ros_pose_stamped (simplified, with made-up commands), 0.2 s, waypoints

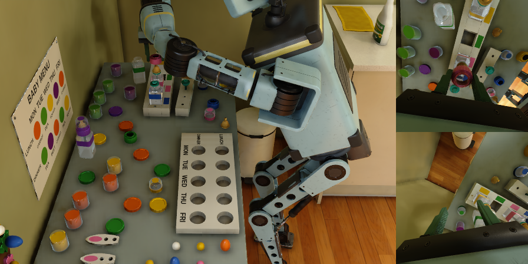R 600 -301 193, -1 -1 -100, -77 64 0, 68. L 551 -52 181, -1 1 -100, -97 -24 1, 45. Base. Camera 92 1408 1050, 15 -76 -63, -98 -20 0
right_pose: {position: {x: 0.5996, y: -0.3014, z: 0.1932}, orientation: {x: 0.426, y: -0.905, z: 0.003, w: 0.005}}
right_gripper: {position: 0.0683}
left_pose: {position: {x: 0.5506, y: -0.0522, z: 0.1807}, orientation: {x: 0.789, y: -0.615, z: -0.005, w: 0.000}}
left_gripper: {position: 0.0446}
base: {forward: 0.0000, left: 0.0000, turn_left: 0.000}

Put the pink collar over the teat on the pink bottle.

right_pose: {position: {x: 0.5998, y: -0.3016, z: 0.1933}, orientation: {x: 0.426, y: -0.905, z: 0.003, w: 0.005}}
left_pose: {position: {x: 0.5504, y: -0.0512, z: 0.1597}, orientation: {x: 0.789, y: -0.615, z: -0.005, w: 0.001}}
left_gripper: {position: 0.0340}
base: {forward: -0.0001, left: 0.0001, turn_left: 0.000}
